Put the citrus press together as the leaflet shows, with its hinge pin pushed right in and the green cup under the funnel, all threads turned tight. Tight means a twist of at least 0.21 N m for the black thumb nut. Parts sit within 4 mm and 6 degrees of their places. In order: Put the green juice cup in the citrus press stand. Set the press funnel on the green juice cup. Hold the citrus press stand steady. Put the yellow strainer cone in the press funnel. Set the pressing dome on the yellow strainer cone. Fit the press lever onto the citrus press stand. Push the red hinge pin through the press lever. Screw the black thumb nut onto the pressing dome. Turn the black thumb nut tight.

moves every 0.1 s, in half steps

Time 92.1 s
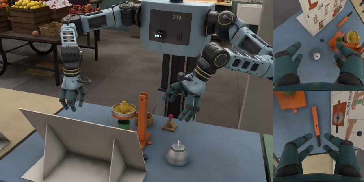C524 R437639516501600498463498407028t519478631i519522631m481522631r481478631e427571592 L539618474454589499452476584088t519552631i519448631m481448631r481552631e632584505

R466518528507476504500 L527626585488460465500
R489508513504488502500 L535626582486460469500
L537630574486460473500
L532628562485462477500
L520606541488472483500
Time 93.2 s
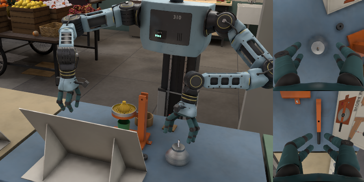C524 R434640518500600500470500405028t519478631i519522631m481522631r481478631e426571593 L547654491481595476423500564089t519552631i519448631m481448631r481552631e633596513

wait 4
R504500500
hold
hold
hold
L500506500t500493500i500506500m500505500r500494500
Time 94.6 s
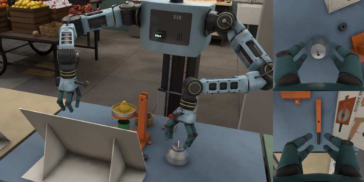C524 R435640518500600500470500405028t519478631i519522631m481522631r481478631e426571593 L546661489481595477423500564066t519540631i519458631m481460631r481542631e631598513

L495532493t500490499i500514499m500512499r500486499
L497518496t500497500i500504500m500505500r500496500
L500508500t500503500i500499500m500499500r500501500
Lm500495500
hold
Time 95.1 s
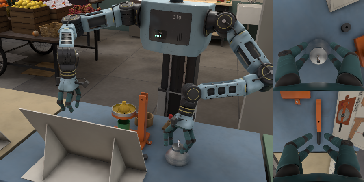C524 R435640518500600500470500405028t519478631i519522631m481522631r481478631e426571593 L545665487481595477423500564058t519538631i519463631m481464631r481537631e630600514

hold
hold
Lt500494500i500506500m500506500r500494500
Lt500488500i500512500m500512500r500488500
Lt500488500i500512500m500512500r500488500
Lt500488500i500512500r500488500
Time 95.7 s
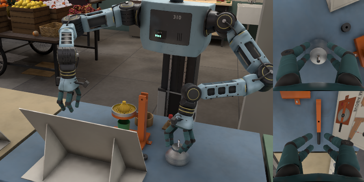C524 R435640518500600500470500405028t519478631i519522631m481522631r481478631e426571593 L545665487481595477423500564038t519527631i519473631m481468632r481531632e630600514

Lt500500499i500503499m500505499r500495499
Lt500498499i500507497m500513497r500487497
Lt500494498i500513495m500521495r500479494
Lt500491498i500515495m500523494r500477493
Lt500494498i500510497
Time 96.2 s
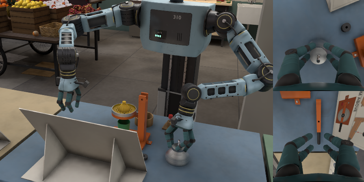C524 R435640518500600500470500405028t519478631i519522631m481522631r481478631e426571593 L545665487481595477423500564014t519519629i519488627m481469631r481530631e630600514

hold
Li500501500
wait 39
L502496501499502502500
L500482500
L496460500501506503500
L479424501502512505500
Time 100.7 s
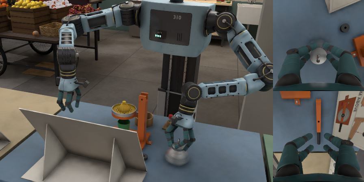C524 R435640518500600500470500405028t519478631i519522631m481522631r481478631e426571593 L544663487479595477424499565011t519517628i519490626m481469631r481530631e630599514

L457394501501520507500
L429380503502526510500e462494468
L408378506501530512500
L393384510501532512500
L386390515500532509500
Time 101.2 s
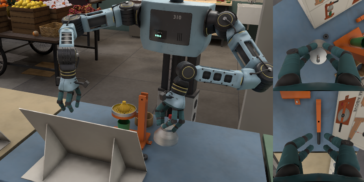C524 R435640518500600500470500405028t519478631i519522631m481522631r481478631e426571593 L529639488469593482437494577011t519517628i519490626m481469631r481530631e622597507

L379398523498532508500
L376404530497532505500
L374412538497532505500
L374416547496532503500
L375422559496532500500e362470490
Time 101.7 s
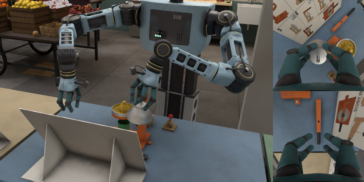C524 R435640518500600500470500405028t519478631i519522631m481522631r481478631e426571593 L502620494463592489457493590011t519517628i519490626m481469631r481530631e595594499

L382428571496532498500e363466502
L404444587495530497500
L432462598495528496500
L472490607496528494500
L503516608496528494500
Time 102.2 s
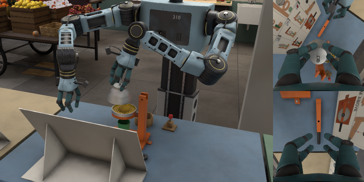C524 R434641518500600500470500405028t519478631i519522631m481522631r481478631e426571593 L483609513464593495478497598011t519517628i519490626m481469631r481530631e571588501

L523548594497528492500
L527570571497526492500e507534517
L522574542499520493500
L513564520500512496500
L507540508
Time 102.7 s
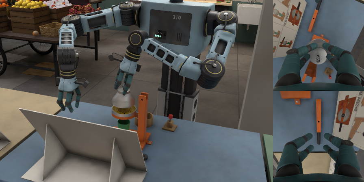C524 R434640518500600500470500405028t519478631i519522631m481522631r481478631e426571593 L487622527469595498495500600011t519517628i519490626m481469631r481530631e572594504

hold
hold
hold
hold
hold
hold
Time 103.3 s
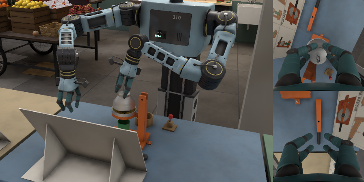C524 R434641518500600500470500405028t519478631i519522631m481522631r481478631e426571593 L487625527469595499496500600011t519517628i519490626m481469631r481530631e573595504

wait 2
L503500499501500498500
L504502497504500497500
L504508497
L504512497
L504516500
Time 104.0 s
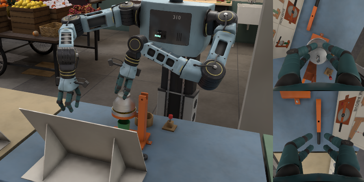C524 R434641518500600500470500405028t519478631i519522631m481522631r481478631e426571593 L487626527470595500496498600011t519517628i519490626m481469631r481530631e573595504

L504516500
L504514502
L504512502
hold
hold
